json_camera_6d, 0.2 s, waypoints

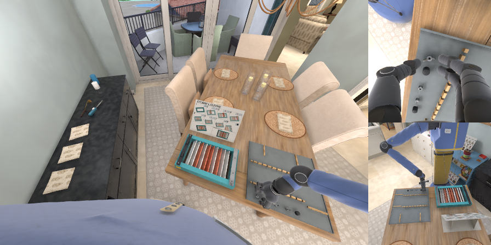R 496 481 813, 0 65 76, 19 -75 64, 39, tips 0 -31 177, 15 30 178, -15 30 178. Base. Camera 975, -1 -65 -76
{"arm": {"position": [0.496, 0.481, 0.813], "rotation": [-0.981, -0.143, 0.129, 0.193, -0.745, 0.639], "gripper": 0.039, "thumb": [0.000, -0.031, 0.177], "index": [0.015, 0.030, 0.178], "middle": [-0.015, 0.030, 0.178]}, "base": [0.000, 0.000, 0.000]}

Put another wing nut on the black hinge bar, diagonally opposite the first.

{"arm": {"position": [0.496, 0.488, 0.820], "rotation": [-0.981, -0.143, 0.127, 0.192, -0.747, 0.637], "gripper": 0.038, "thumb": [0.000, -0.031, 0.177], "index": [0.015, 0.030, 0.178], "middle": [-0.015, 0.030, 0.178]}, "base": [0.000, 0.000, 0.000]}
